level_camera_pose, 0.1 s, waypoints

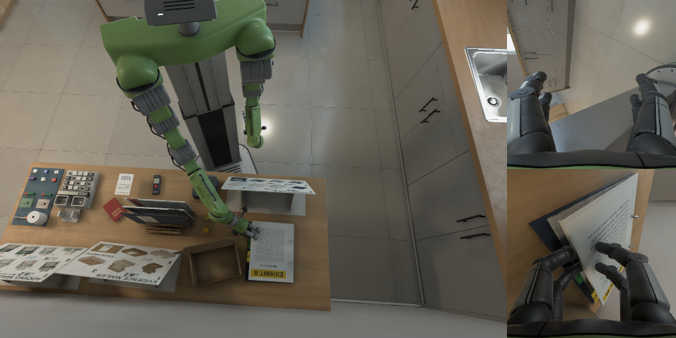R 6 1382 189, 65 69 -31, 65 -72 -24, 16, tips 19 -19 147, 18 13 144, -18 13 145, -18 -18 148. L -29 1500 902, -16 57 81, 17 82 -55, 126, tips 19 74 147, 18 -74 146, -18 -74 147, -18 74 147. Base. Camera 2199, 0 93 36, 100 0 0
R502845297565569469565428476016t500500500i500500500m500500500r500500500 L493875475484557581517582445126t500500500i500500500m500500500r500500500 B500500500

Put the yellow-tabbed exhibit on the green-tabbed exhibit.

R500845298565569469565428476020t500501500i500504502m500505501r500501500 Lr500500499
